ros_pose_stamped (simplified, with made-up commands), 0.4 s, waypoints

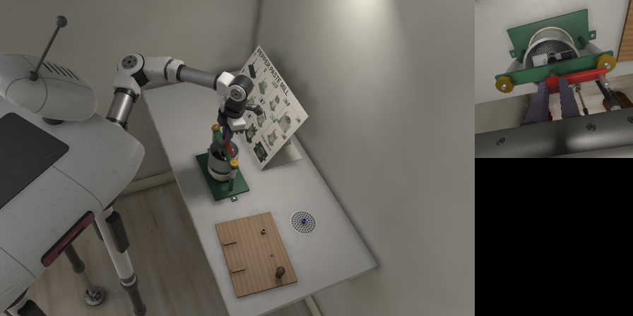R 622 -202 218, -11 8 -99, -58 -82 0, 16. Camera -199 -634 1304, 56 26 -79, 52 -85 9
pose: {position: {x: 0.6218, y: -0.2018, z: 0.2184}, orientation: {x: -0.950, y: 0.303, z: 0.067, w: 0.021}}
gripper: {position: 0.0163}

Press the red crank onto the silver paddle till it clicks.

pose: {position: {x: 0.6221, y: -0.2019, z: 0.2220}, orientation: {x: -0.949, y: 0.307, z: 0.068, w: 0.024}}
gripper: {position: 0.0000}
